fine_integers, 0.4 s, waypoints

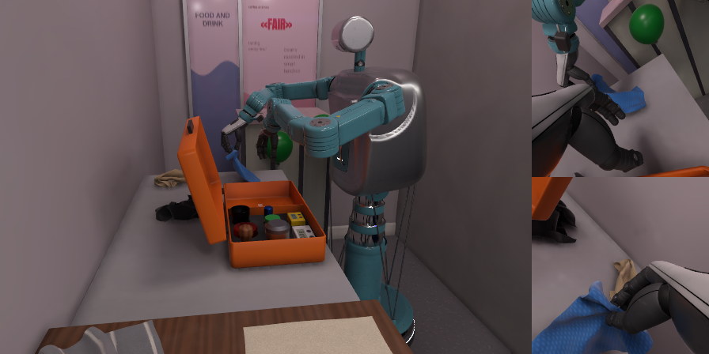R 538 -155 935, 1 0 -100, 100 4 1, 2, tips 15 34 125, 22 50 126, 4 52 126. L 415 23 952, 0 0 -100, -34 94 0, 55, tips 15 -12 125, 21 -82 126, 4 -82 126. Base. Camera 620 1407 1340, -13 -94 -31, -99 14 0
53773,-15500,93537,21698,22582,94,222,1481,3420,12518,2228,5038,12552,354,5246,12557,41480,2266,95219,-5376,30919,-57,5502,1513,-1194,12471,2124,-8177,12553,437,-8214,12569,0,0,0

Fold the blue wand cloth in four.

53249,-14498,99346,19701,24440,39,0,1612,4841,12069,2063,4155,12190,424,4849,12469,41476,2259,95219,-5374,30916,-56,5453,1517,-1138,12431,2137,-8169,12560,419,-8228,12578,-1,61,2
